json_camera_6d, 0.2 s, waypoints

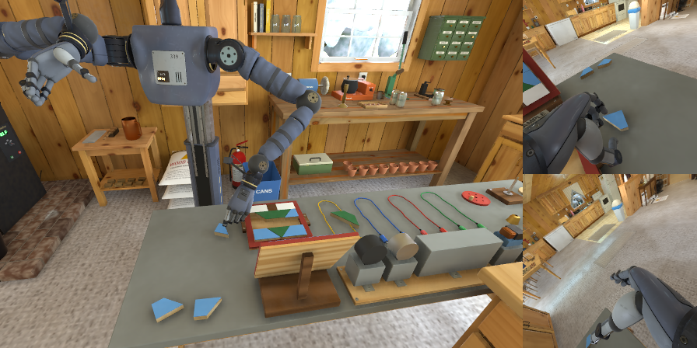R -444 -199 548, 59 77 -26, -78 44 -45, 96, tips 15 -12 123, 21 106 124, 4 106 125, -13 107 122, -28 104 102. L -120 159 866, -39 75 53, 19 -50 85, 30, tips 16 -15 107, 16 -78 108, 6 -44 74, -10 -41 66, -21 -39 59. Base. Camera 1428, 2 -86 -51
{"right": {"position": [-0.444, -0.199, 0.548], "rotation": [0.231, -0.462, -0.856, -0.775, 0.444, -0.449], "gripper": 0.096, "thumb": [0.015, -0.012, 0.123], "index": [0.021, 0.106, 0.124], "middle": [0.004, 0.106, 0.125], "ring": [-0.013, 0.107, 0.122], "little": [-0.028, 0.104, 0.102]}, "left": {"position": [-0.120, 0.159, 0.866], "rotation": [-0.900, -0.432, -0.058, 0.186, -0.501, 0.845], "gripper": 0.030, "thumb": [0.016, -0.015, 0.107], "index": [0.016, -0.078, 0.108], "middle": [0.006, -0.044, 0.074], "ring": [-0.010, -0.041, 0.066], "little": [-0.021, -0.039, 0.059]}, "base": [0.000, 0.000, 0.000]}

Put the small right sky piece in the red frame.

{"right": {"position": [-0.444, -0.199, 0.548], "rotation": [0.231, -0.464, -0.855, -0.775, 0.444, -0.450], "gripper": 0.096, "thumb": [0.015, -0.012, 0.123], "index": [0.021, 0.106, 0.124], "middle": [0.004, 0.106, 0.125], "ring": [-0.013, 0.107, 0.122], "little": [-0.028, 0.104, 0.102]}, "left": {"position": [-0.150, 0.177, 0.863], "rotation": [-0.887, -0.461, -0.008, 0.249, -0.493, 0.834], "gripper": 0.031, "thumb": [0.015, -0.015, 0.107], "index": [0.015, -0.078, 0.108], "middle": [0.006, -0.043, 0.074], "ring": [-0.010, -0.041, 0.065], "little": [-0.021, -0.039, 0.059]}, "base": [0.000, 0.000, 0.000]}
